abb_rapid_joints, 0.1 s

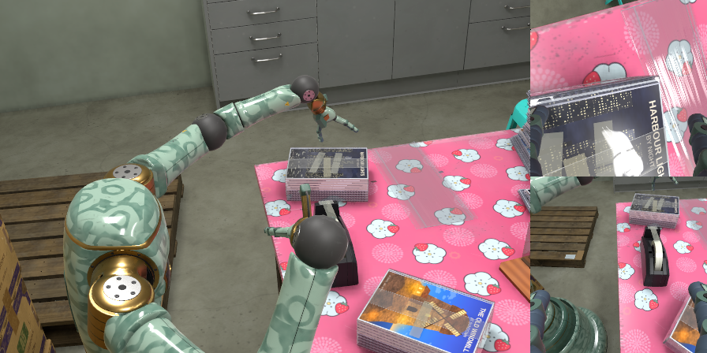R joints 86 55 -24 102 131 -93 64, 356 -153 315, 1 86 -50, 100 0 2, 83, tips 0 -50 96, 0 49 97. L joints 96 56 -68 54 -109 74 -29, 562 449 118, 49 13 -86, 81 -43 39, 83, tips 0 50 96, 0 -49 97. Torso joints 229. Camera 240 -869 873, 8 84 -54, 99 -14 -7
T_ROB_R: MoveAbsJ [86.0,54.7,-24.5,101.7,131.4,-93.4,64.2], vmax, fine, tool0;
T_ROB_R: g_MoveTo 83.2;
T_ROB_R: Set_thumb [0.0,-49.5,96.5];
T_ROB_R: Set_index [0.0,49.0,96.9];
T_ROB_L: MoveAbsJ [96.1,56.2,-67.6,53.6,-109.0,74.2,-28.5], vmax, fine, tool0;
T_ROB_L: g_MoveTo 83.2;
T_ROB_L: Set_thumb [0.0,49.9,96.3];
T_ROB_L: Set_index [0.0,-49.1,96.9];
Set_torso [229.3];

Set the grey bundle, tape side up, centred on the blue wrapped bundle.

T_ROB_L: MoveAbsJ [97.5,53.1,-70.5,51.3,-115.1,73.2,-29.4], vmax, fine, tool0;
T_ROB_L: Set_thumb [0.0,49.7,95.9];
T_ROB_L: Set_index [0.0,-48.8,96.7];
